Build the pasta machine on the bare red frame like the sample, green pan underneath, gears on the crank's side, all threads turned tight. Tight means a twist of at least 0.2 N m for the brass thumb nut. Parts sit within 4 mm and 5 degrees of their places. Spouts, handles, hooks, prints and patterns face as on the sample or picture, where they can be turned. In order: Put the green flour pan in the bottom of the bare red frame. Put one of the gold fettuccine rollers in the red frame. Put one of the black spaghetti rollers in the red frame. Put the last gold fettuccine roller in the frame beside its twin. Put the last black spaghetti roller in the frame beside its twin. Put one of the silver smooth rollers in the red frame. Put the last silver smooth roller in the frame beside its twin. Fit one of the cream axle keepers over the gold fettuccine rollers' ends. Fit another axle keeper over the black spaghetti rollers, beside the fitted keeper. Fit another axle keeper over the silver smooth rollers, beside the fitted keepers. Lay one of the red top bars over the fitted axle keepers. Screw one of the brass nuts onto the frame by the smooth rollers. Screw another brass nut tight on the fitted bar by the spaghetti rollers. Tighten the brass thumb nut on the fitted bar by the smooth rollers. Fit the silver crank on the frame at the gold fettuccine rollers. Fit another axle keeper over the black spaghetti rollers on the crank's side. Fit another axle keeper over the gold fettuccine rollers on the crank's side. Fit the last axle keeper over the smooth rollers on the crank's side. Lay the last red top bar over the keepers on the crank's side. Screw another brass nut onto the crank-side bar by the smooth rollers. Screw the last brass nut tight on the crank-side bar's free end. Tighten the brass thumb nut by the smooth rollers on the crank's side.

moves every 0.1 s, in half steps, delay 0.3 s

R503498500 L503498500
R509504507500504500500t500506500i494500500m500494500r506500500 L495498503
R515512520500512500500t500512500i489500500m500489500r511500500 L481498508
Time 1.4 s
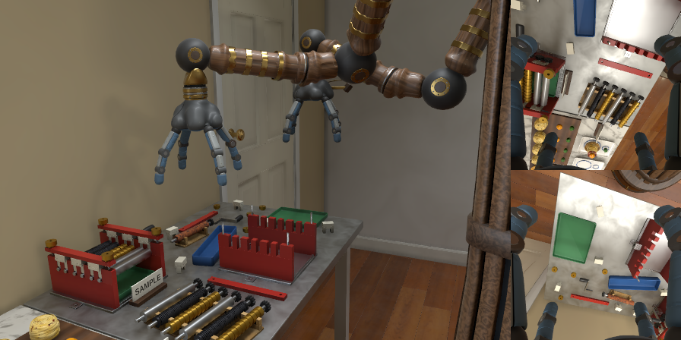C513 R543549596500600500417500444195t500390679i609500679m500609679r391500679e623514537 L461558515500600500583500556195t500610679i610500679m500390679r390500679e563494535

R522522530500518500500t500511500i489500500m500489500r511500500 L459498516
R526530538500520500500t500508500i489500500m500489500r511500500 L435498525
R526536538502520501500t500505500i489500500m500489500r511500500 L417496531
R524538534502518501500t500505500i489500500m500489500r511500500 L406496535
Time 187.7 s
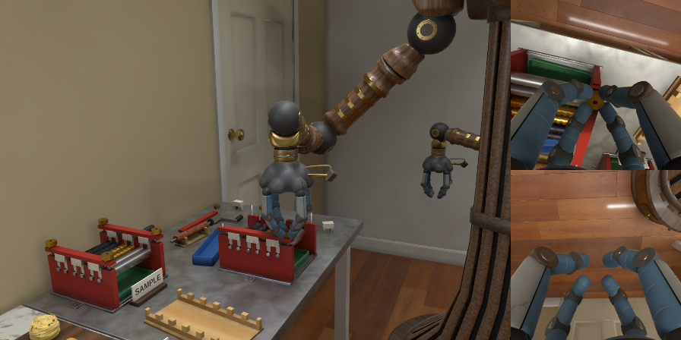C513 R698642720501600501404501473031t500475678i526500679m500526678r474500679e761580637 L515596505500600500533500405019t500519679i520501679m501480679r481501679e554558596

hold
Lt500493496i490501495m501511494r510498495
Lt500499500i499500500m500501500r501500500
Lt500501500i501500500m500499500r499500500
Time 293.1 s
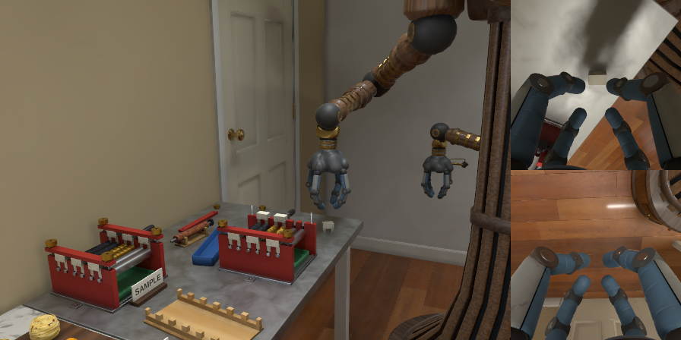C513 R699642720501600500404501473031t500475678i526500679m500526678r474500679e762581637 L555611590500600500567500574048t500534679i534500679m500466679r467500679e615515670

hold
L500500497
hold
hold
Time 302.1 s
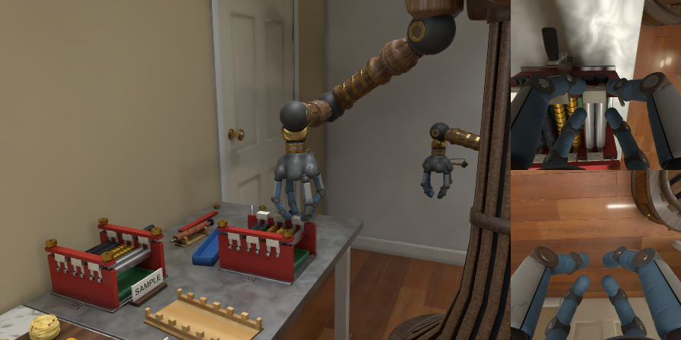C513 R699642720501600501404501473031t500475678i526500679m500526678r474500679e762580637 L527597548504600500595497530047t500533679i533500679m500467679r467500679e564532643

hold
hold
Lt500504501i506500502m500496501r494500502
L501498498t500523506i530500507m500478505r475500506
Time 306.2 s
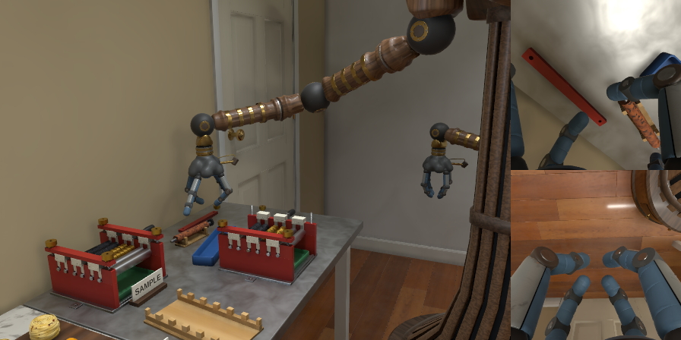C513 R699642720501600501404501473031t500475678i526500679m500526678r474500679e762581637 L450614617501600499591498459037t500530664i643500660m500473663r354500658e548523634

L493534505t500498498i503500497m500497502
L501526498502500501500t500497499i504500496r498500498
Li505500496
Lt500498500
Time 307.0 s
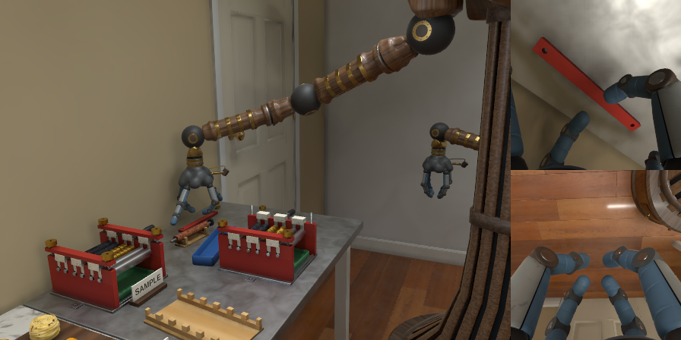C513 R698642720501600501404501473031t500475678i526500679m500526678r474500679e762580637 L442624624500600500588500453034t500527663i646500658m500474663r357500660e542524626

hold
L504496498
hold
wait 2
L501510498
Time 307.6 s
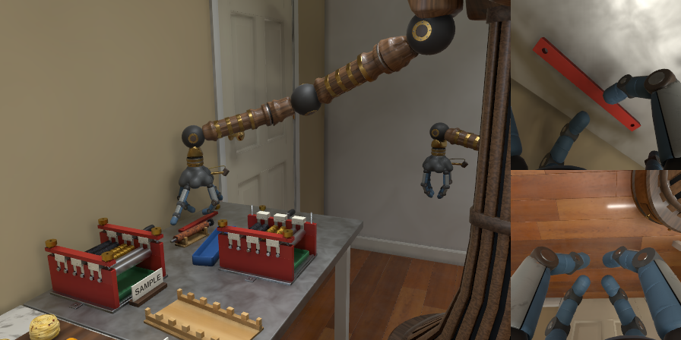C513 R698642720501600501404501473031t500475678i526500679m500526678r474500679e762580637 L442624624500600500588500453033t500527663i646500657m500474663r356500660e542524627

L501522498
L501530498
L501530498
L501524498
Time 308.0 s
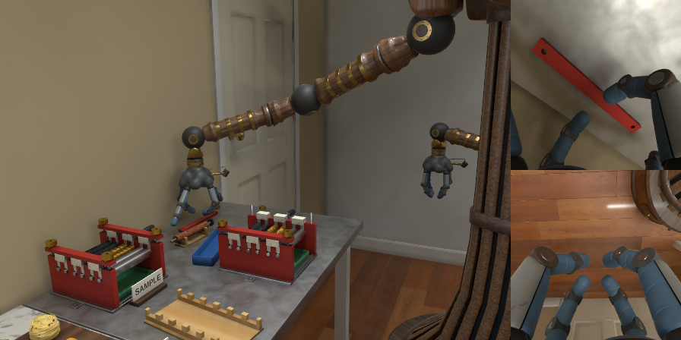C513 R699642720501600501404501473031t500475678i526500679m500526678r474500679e762580637 L442626623501600500588499453033t500527663i646500657m500474663r356500660e542525625

L503514500
L503504500
hold
hold
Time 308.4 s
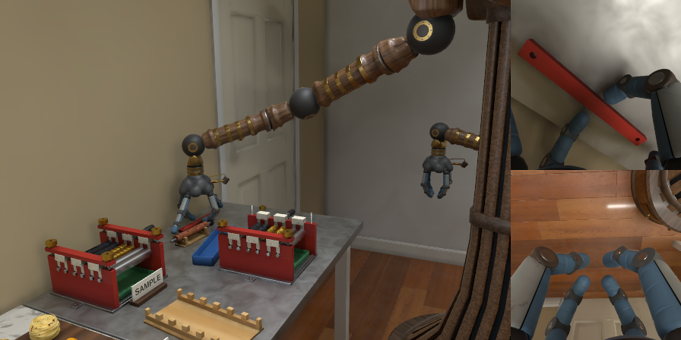C513 R698642720501600501404501473031t500475678i526500679m500526678r474500679e762580637 L442632623501600500588499453033t500527663i646500657m500474663r356500660e540527621

Lt500497500m500502500r498500498
Lt500492500m500508500
Lt500488500m500512500
Lt500499499m500502499r497500497
Lt500498498i497500503m500504497r498500498
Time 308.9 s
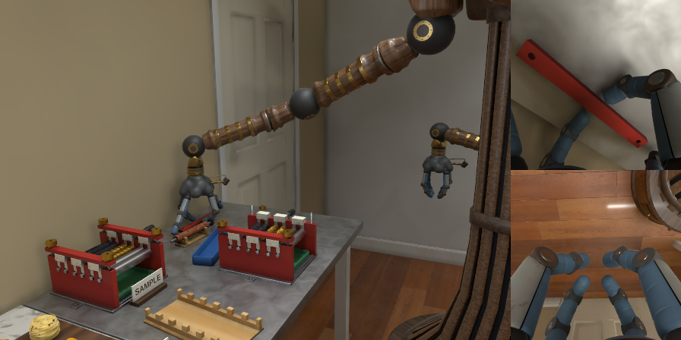C513 R698642720501600501404501473031t500475678i526500679m500526678r474500679e762580637 L442633624500600500588500453031t500525663i646500657m500475663r357500660e540527621

Lt500496495i493500506m500508493r502500502
Lt500492496i493500506m500511493r506500505
Lt500494496i492500506r508500506
Li492500506r508500506
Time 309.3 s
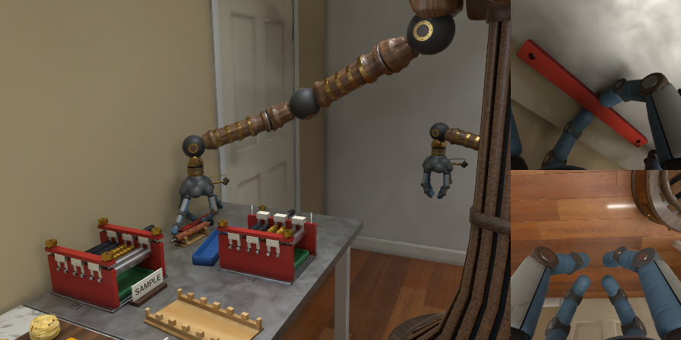C513 R698642720501600501404501473031t500475678i526500679m500526678r474500679e762580637 L442632624500600500588500453019t500519662i645500659m500481662r358500662e540527621

Lt500494496i492500506r506500505
Li492500505r507500505
Li492500505r506500504
L503498500i492500505m500510494
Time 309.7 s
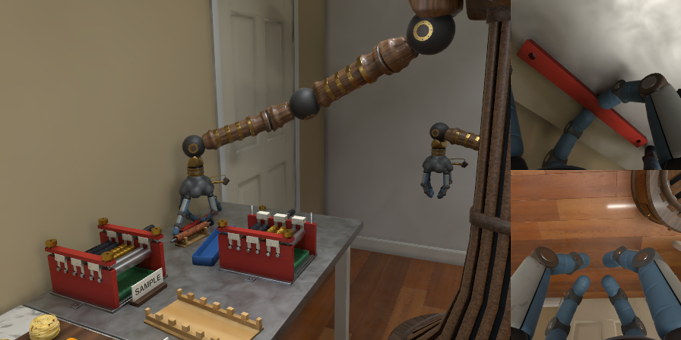C513 R698642720501600501404501473031t500475678i526500679m500526678r474500679e762580637 L442632623500600500588500453016t500518661i635500666m500482661r365500667e540527621

L503484500i492500505
L504464498500498500500
L507432495500496500500t500493496i492500505e513476538
L511408489500494500500e519466550
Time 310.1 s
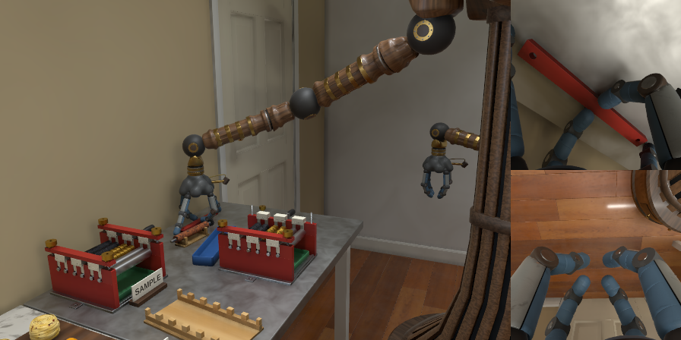C513 R699642720501600501404501473031t500475678i526500679m500526678r474500679e762580637 L442632623500600500588500453016t500518662i630500669m500482661r370500670e541527622

L525398479500486500500e526468554
L537400466500478500500e532474553
L553414452498470499500e537480550
L564432441500462497500t500493495i499500500m500511493e537484544
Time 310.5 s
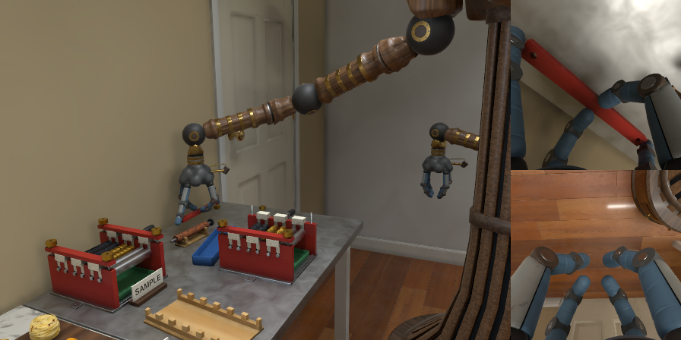C513 R698642720501600501404501473031t500475678i526500679m500526678r474500679e762581637 L444617622500600500590500457015t500518662i622500675m500482662r375500673e546521634

L573452430500454497500e536492536
L578466424498450499500e535500530
L579474422498450499500i496500502e529498525
L581476423500450497500e522496520
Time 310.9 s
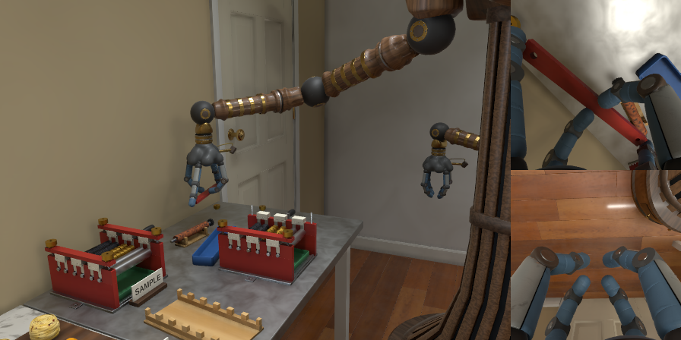C513 R699642720501600501404501473031t500475678i526500679m500526678r474500679e762580637 L455600611499600501598501480015t500517662i622500674m500482662r375500673e555518644

L581476423498450496500e519496515
L580478421498450496500e516496512
L580480421500450497500e508494509
L580480421500450497500e504492508
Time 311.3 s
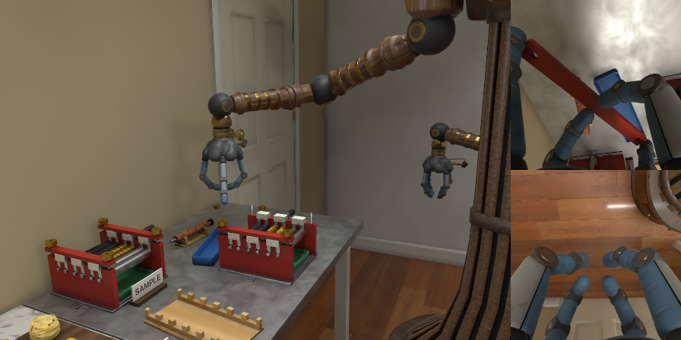C513 R699642720501600501404501473031t500475678i526500679m500526678r474500679e762580637 L473594594499600501598501519015t500518663i621500675m500483662r375500673e562518650

L580478421500450497500e499490504
L582478422500450497500e494490501
L581478423500450497500e490488500
L577480425498450499500e485490493
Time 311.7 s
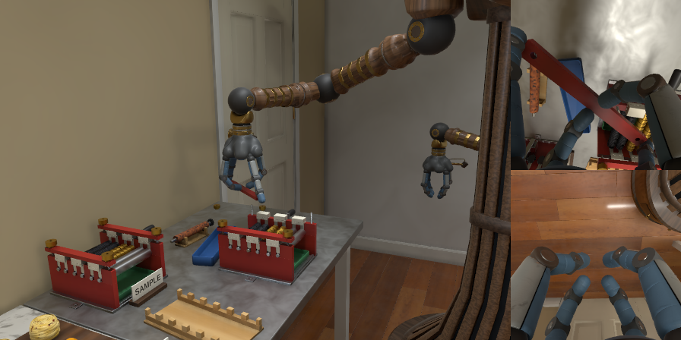C513 R699642720501600501404501473031t500475678i526500679m500526678r474500679e762581637 L490590578499600501584500554015t500518663i621500675m500483662r375500673e563516651

L569486432500456497500e482492491
L557496443500464497500e481498488
L538524461500476497500e491514488
L520548478498488499500e502522491
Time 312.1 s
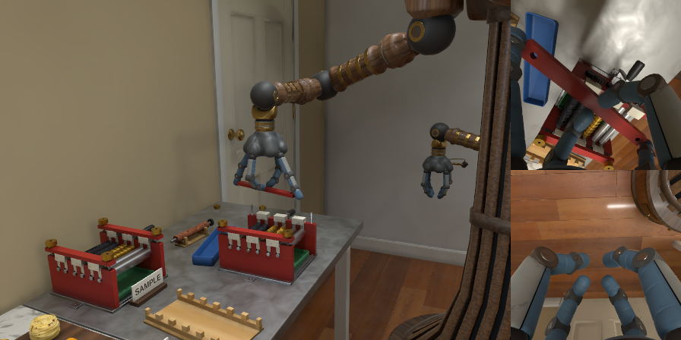C513 R699642720501600501404501473031t500475678i526500679m500526678r474500679e762580637 L507585562499600501559500581015t500518662i621500675m500483662r375500673e560513650

L507548491498496499500
L502536497
L501518498
L503504500
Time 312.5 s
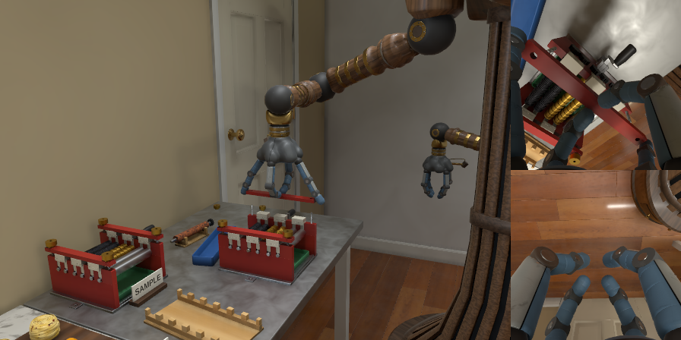C513 R699642720501600501404501473031t500475678i526500679m500526678r474500679e762581637 L514592555499600501546500589015t500518662i621500675m500483662r375500673e559517648

hold
hold
L501498498
L500502497
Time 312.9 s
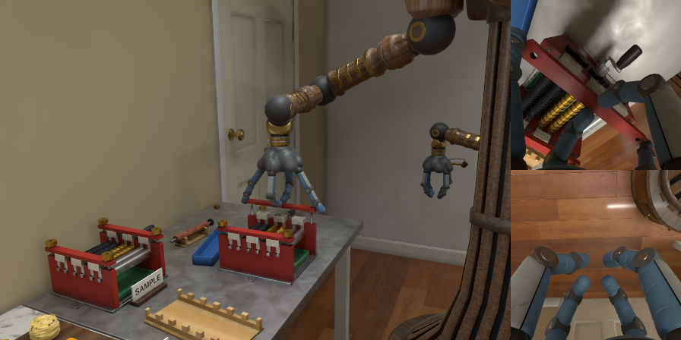C513 R699642720501600501404501473031t500475678i526500679m500526678r474500679e762581637 L514596555500600501546500589015t500518662i621500675m500483662r375500673e559518647

L498508496497500500500
L500510497
L500508500
L501508498
L501510498
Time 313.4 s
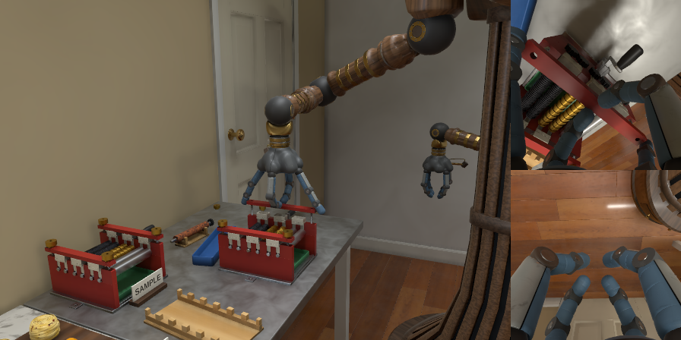C513 R699642720501600501404501473031t500475678i526500679m500526678r474500679e762581637 L514597555500600499546501589015t500518662i621500675m500483662r375500673e560520647

L501510498
L501508498
L501508498
L501508498
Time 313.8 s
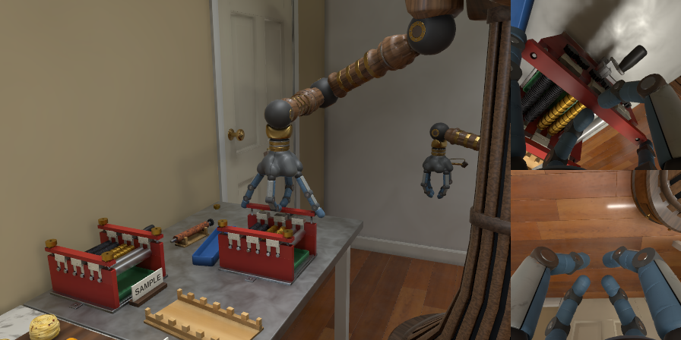C513 R699642720501600501404501473031t500475678i526500679m500526678r474500679e762581637 L514600555500600499546501589015t500518662i621500675m500483662r375500673e560521647

L503508500
hold
hold
hold
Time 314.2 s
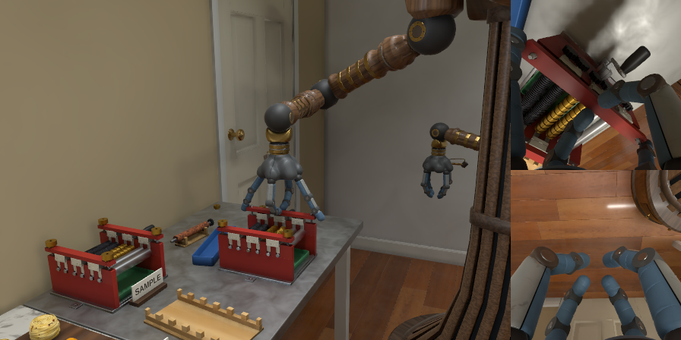C513 R699642720501600501404501473031t500475678i526500679m500526678r474500679e762581637 L514602554500600499546501589015t500518662i621500675m500483662r375500673e561522647

L501500498t500495497i498500501m500507496r498500499
Lt500499499i499500500m500501499r499500500
Lt500501500i499500500m500499500
Lt500502500i500500501m500498500
Lt500503500i500500501m500497500r501500501
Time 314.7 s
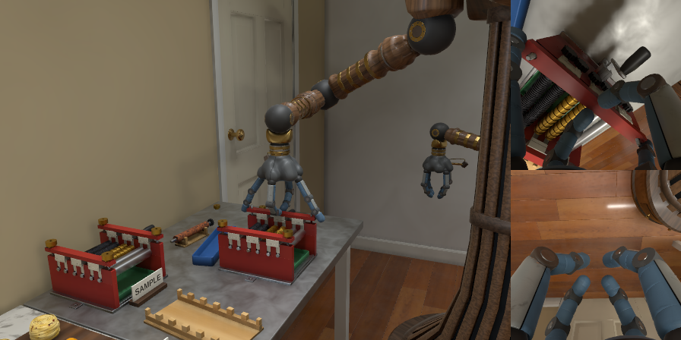C513 R699642720501600501404501473031t500475678i526500679m500526678r474500679e762581637 L514602555500600499546501589015t500517662i621500675m500482663r375500673e561522647

Lt500503500i499500500m500497500r500500501
Lt500507500i509500494m500493500r492500495
Li512500492r486500490
Li517500489r490500492
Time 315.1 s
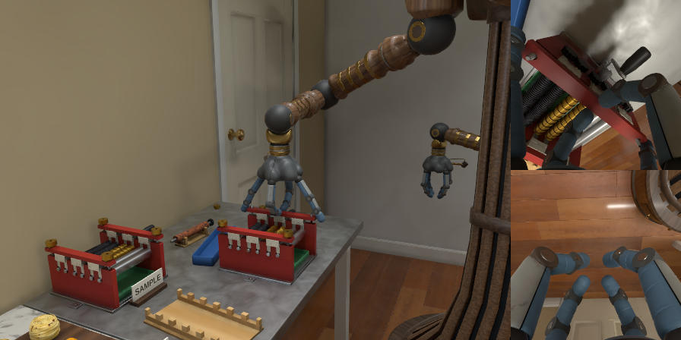C513 R699642720501600501404501473031t500475678i526500679m500526678r474500679e762581637 L514602555500600499546501589020t500520662i622500675m500480662r375500673e561522647

Li515500489r487500490
Li511500491
Li507500494m500499500r490500492
Lr495500496
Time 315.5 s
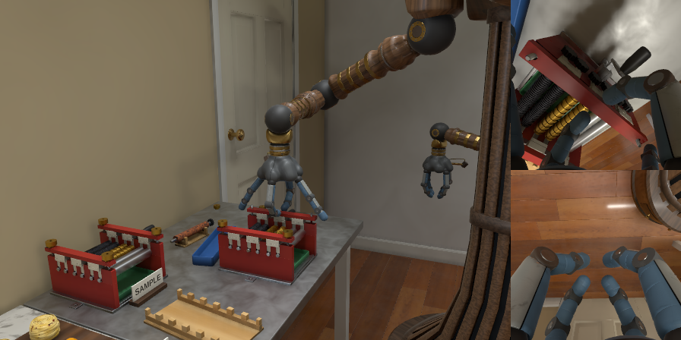C513 R699642720501600501404501473031t500475678i526500679m500526678r474500679e762581637 L514602554500600499546501589032t500526662i636500665m500474662r365500667e561522647

Lr496500496
L501494498
L501480498r497500497
L501462498r497500497
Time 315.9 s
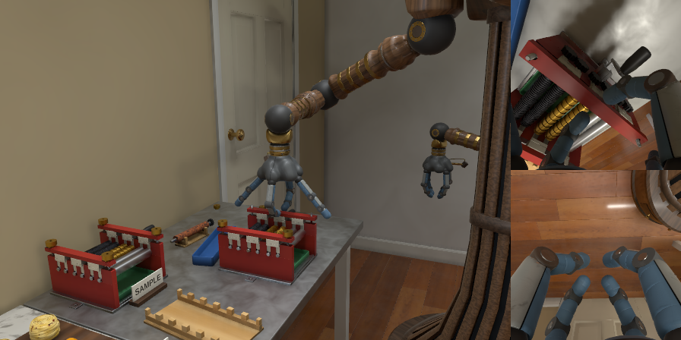C513 R699642720501600501404501473031t500475678i526500679m500526678r474500679e762581637 L514602554500600499546501589033t500526662i646500658m500473662r356500660e561522647

L501444498
L501438498e491468511
L501450498r497500497e493472509
L501470498e496486505
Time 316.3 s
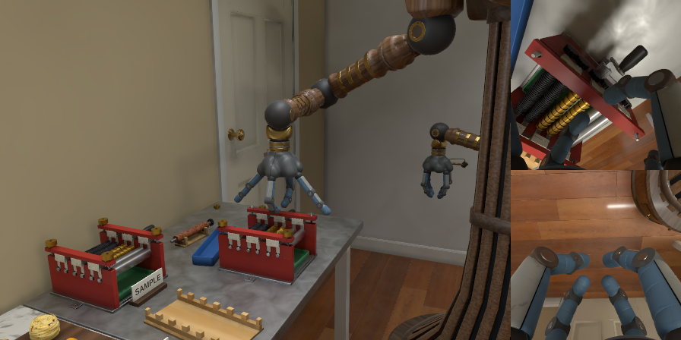C513 R699642720501600501404501473031t500475678i526500679m500526678r474500679e762581637 L514597554500600499546501589033t500526662i646500658m500473662r358500661e560519648

L501488498r497500497e501494506
Lr497500497
Lr497500497
Lr494500495
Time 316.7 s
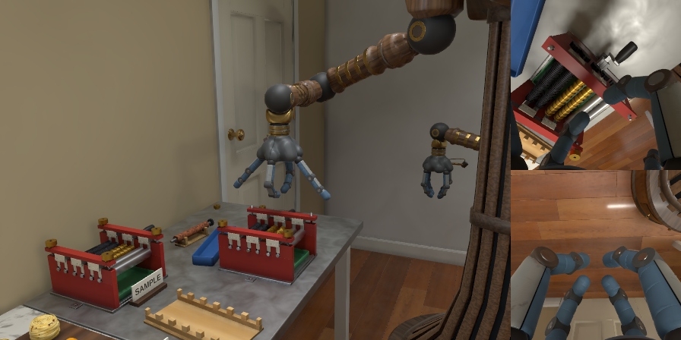C513 R699642720501600501404501473031t500475678i526500679m500526678r474500679e762581637 L514587555499600499546501589033t500526662i646500658m500473662r359500662e559515648

hold
Lr493500493
Lr497500497
L501500498r498500498
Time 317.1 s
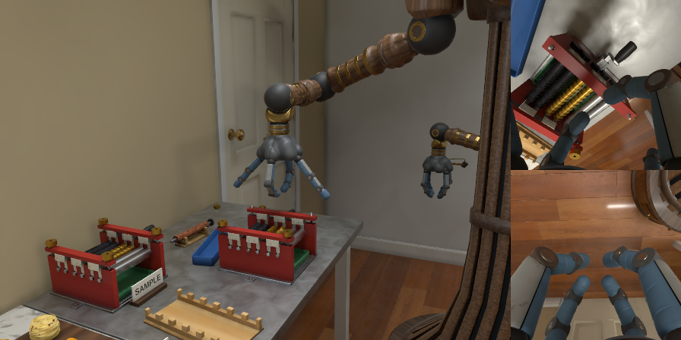C513 R699642720501600501404501473031t500475678i526500679m500526678r474500679e762581637 L514588555500600499546501589033t500526662i646500658m500473662r357500660e559515648

hold
Lr496500496
hold
Lt500501501
Lt500507506i497500503m500493506r500500499
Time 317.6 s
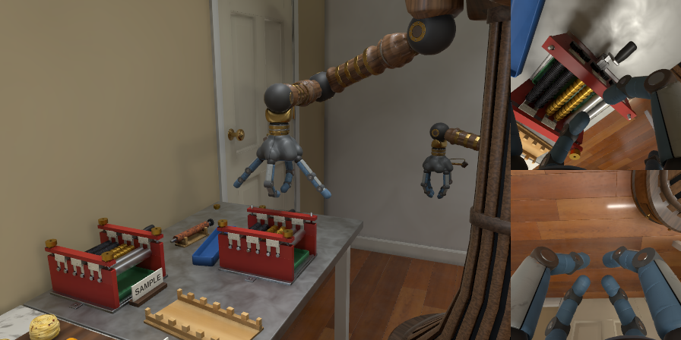C513 R699642720501600501404501473031t500475678i526500679m500526678r474500679e762581637 L514588555500600499546501589033t500526662i646500658m500473662r357500660e558515648

Lt500526515i486500510m500471517r510500507
Lt500552518i474500517m500441519r518500512
Lt500563511i470500517m500434510r524500513
Lt500550502i477500511m500446499r515500507
Lt500532496r509500502
Lm500487497r505500501
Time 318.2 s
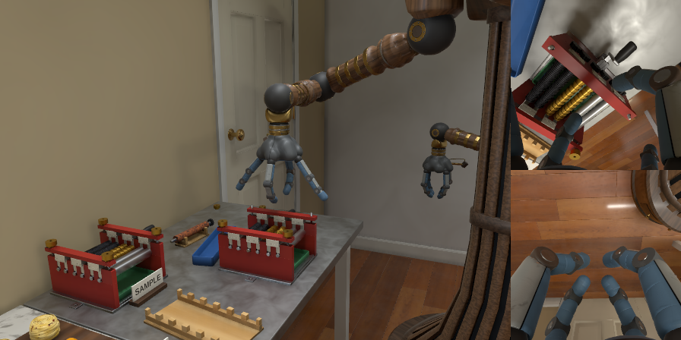C513 R699642720501600501404501473031t500475678i526500679m500526678r474500679e762581637 L514588555500600499546501589114t500566681i627500671m500432683r375500673e558515648

Lt500507498r504500501
hold
hold
L499482502t500493500i496500500m500503500r503500500
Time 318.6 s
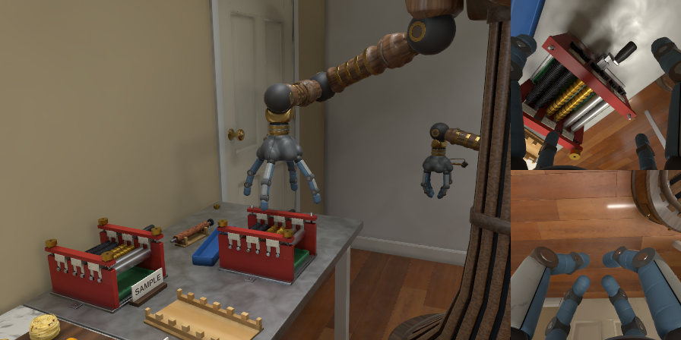C513 R699642720501600501404501473031t500475678i526500679m500526678r474500679e762581637 L514588555500600499546501589195t500609679i610500678m500391679r388500678e558515648

L497468508500502500500t500487500i491500500m500508500r509500500
L487472526500506500500t500488500i488500500m500512500r512500500
L476488547500510500500t500491500i488500500m500511500r511500500
L467506561500514500500t500495500i488500500m500511500r511500500
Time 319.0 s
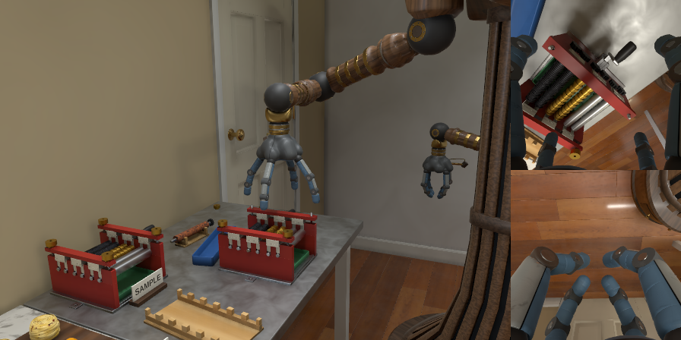C513 R699642720501600501404501473031t500475678i526500679m500526678r474500679e762581637 L513585555500600499546501589193t500606679i607500679m500393679r392500679e558513649

L464520568500516500500t500496500i488500500m500511500r511500500e536498526
L463526573500514500500t500496500i488500500m500511500r511500500e535498523
L461526572500514500500t500494500i488500500m500511500r511500500e532500520
L463524570502516501500t500492500i488500500m500511500r511500500e529504515
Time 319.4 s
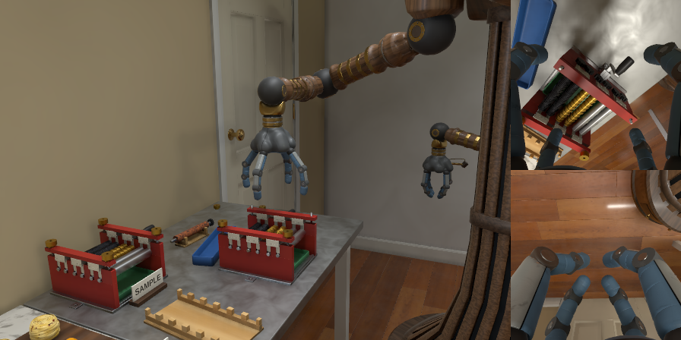C513 R699642720501600501404501473031t500475678i526500679m500526678r474500679e762581637 L507584566500600499554501584167t500594679i591500679m500407679r407500679e565512654

L461524572502516501500t500491500i488500500m500511500r511500500e526504513
L461526572502514501500t500491500i488500500m500511500r511500500e521500512
L463526573502514501500t500491500i488500500m500511500r511500500
L461524572502516501500t500491500i488500500m500512500r512500500
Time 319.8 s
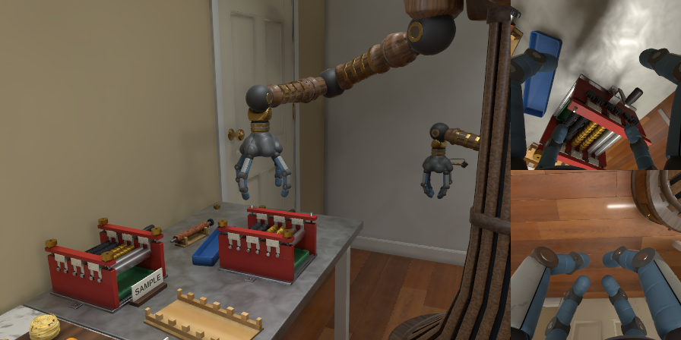C513 R699642720501600501404501473031t500475678i526500679m500526678r474500679e762580637 L498590582500600499563501578145t500586679i577500679m500421679r421500679e571513658

L461524572502516501500t500491500i488500500m500512500r512500500
L461524572502514501500t500490500i488500500m500512500r512500500e508502503
L461524572502514501500t500488500i488500500m500512500r512500500e504502501
L461524572502516501500t500488500i488500500m500513500r513500500e500506497
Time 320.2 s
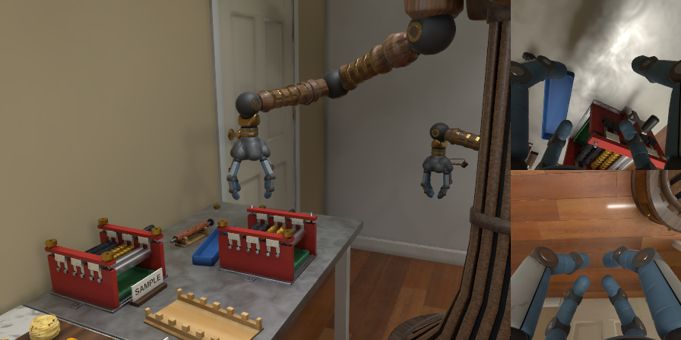C513 R699642720501600501404501473031t500475678i526500679m500526678r474500679e762580637 L489596599500600499571500570120t500574679i562500679m500435679r435500679e574514659

L463526570502516501500t500488500i488500500m500513500r513500500e495504496
L463526570502514501500t500488500i488500500m500513500r513500500
L461524572502514501500t500488500i488500500m500513500r513500500
L461524572502516501500t500488500i488500500m500513500r513500500
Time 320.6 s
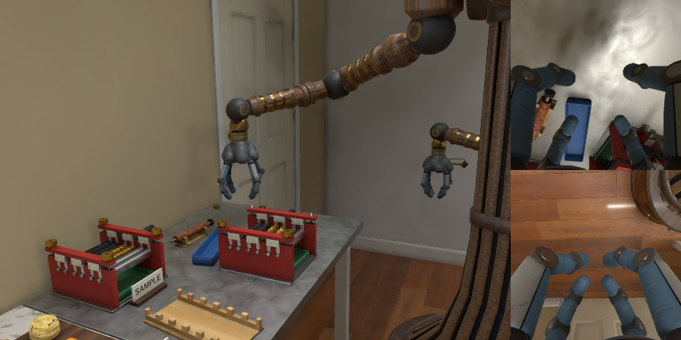C513 R699642720501600501404501473031t500475678i526500679m500526678r474500679e762581637 L481602615501600499579500561090t500560679i548500679m500450679r449500679e573515658

L461524569502516501500t500488500i494500500m500506500r506500500e480504487
L463526570503514502500t500487500i495500500m500506500r506500500e474502485
L461524572503514502500t500494500i498500499m500503499r503500499e472502481
L460524570500516503500t500495497i489500495m500513495r513500495e466504476
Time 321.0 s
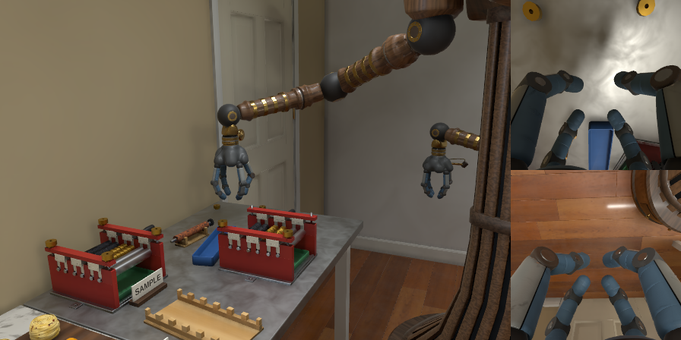C513 R699642720501600501404501473031t500475678i526500679m500526678r474500679e762581637 L472608631501600499586500552060t500544679i534500679m500465680r465500680e570516656

L460524570502516501500t500497500i499500500m500502500r502500500e462504470
L463524570503514502500t500497499i497500499m500503499r503500499e456504468
L465522564503512502500t500491497i490500496m500510495r510500495
L473516547502510501500t500499501i503500501m500497501r497500501
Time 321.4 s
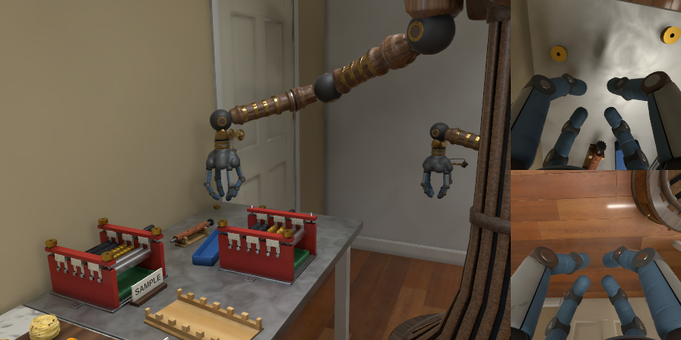C513 R699642720501600501404501473031t500475678i526500679m500526678r474500679e762580637 L463614648500600498591500541041t500534678i527500677m500473677r473500677e562517650

L482510529502508501500t500499500i499500500m500501500r501500500
L492504514t500503503i508500504m500492504r492500504
Lt500501501i505500502r495500502
hold
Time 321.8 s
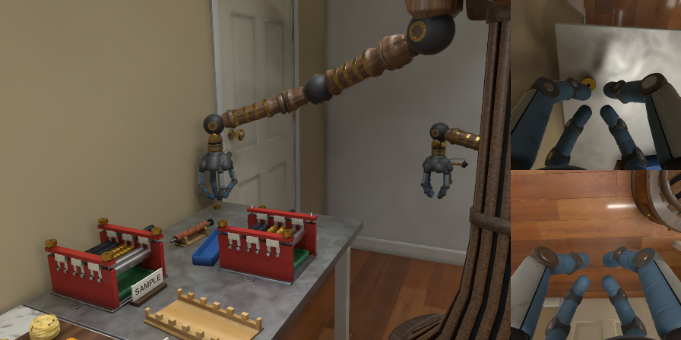C513 R699642720501600501404501473031t500475678i526500679m500526678r474500679e762580637 L456619660500600498594500533034t500529678i525500676m500475676r475500676e553517643

L503496500
hold
hold
hold
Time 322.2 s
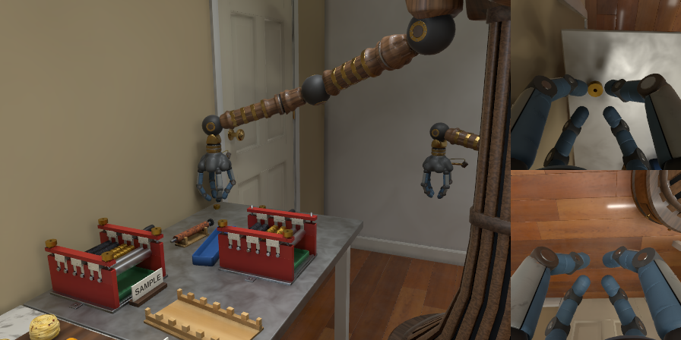C513 R699642720501600501404501473031t500475678i526500679m500526678r474500679e762580637 L455619662500600499595500532041t500531679i530500679m500470679r470500679e553517643

hold
L501496498
hold
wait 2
L501510496
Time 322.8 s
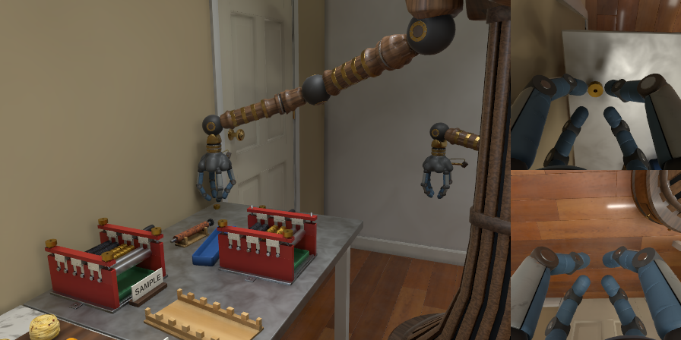C513 R699642720501600501404501473031t500475678i526500679m500526678r474500679e762580637 L455619662500600500595500532041t500531679i531500679m500470679r469500679e553517643

L501522496
L501532496
L501532498
L502526497
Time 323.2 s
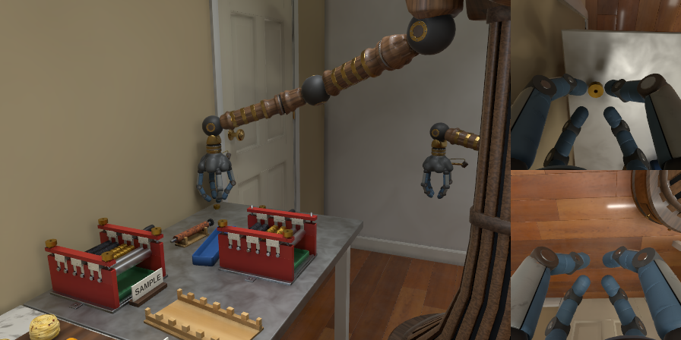C513 R699642720501600501404501473031t500475678i526500679m500526678r474500679e762580637 L455623662500600499595500532041t500531679i531500679m500470679r469500679e552518641

L502516497503500500500
L503506500
hold
hold
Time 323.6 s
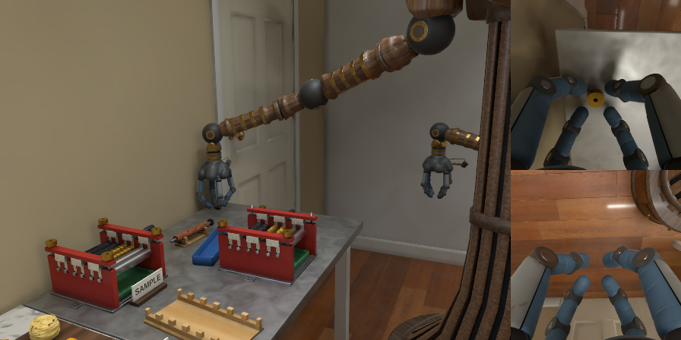C513 R698642720501600501404501473031t500475678i526500679m500526678r474500679e762580637 L455628661500600500595500532041t500531679i531500679m500470679r469500679e550521638

hold
Lt500494500i494500500m500506500r506500500
Lt500489500i489500500m500512500r511500500
Lt500488500i488500500m500512500r512500500
Lt500497499i495500498m500506498r505500498
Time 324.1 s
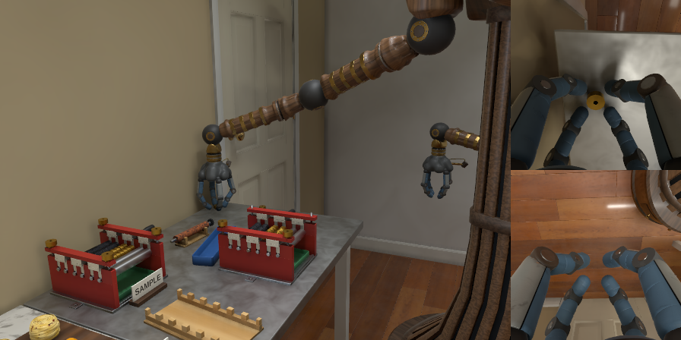C513 R699642720501600501404501473031t500475678i526500679m500526678r474500679e762580637 L455628662500600500595500532039t500529679i530500679m500471679r470500679e550521638

Lt500494497i491500495m500510495r509500495
Lt500491494i486500492m500515491r514500492
Lt500490495
Lm501513493r512500494
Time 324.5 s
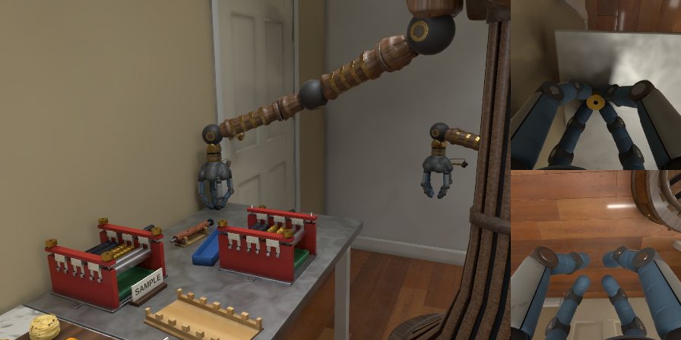C513 R699642720501600501404501473031t500475678i526500679m500526678r474500679e762580637 L455628662500600500595500532021t500521679i521500678m500480679r479500678e550521638

hold
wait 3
L502488497
L502472497
L507456491500492500500e515480527
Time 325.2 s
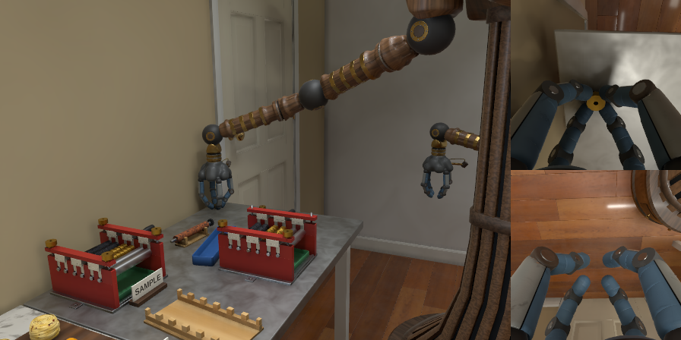C513 R699642720501600501404501473031t500475678i526500679m500526678r474500679e762580637 L455628662500600500595500532020t500520678i520500678m499481678r480500678e550521638

L517444478500478500500e531474542
L531446458498462499500e545478546
L543460439497444500500e551490545
L551474426498430499500e552496538
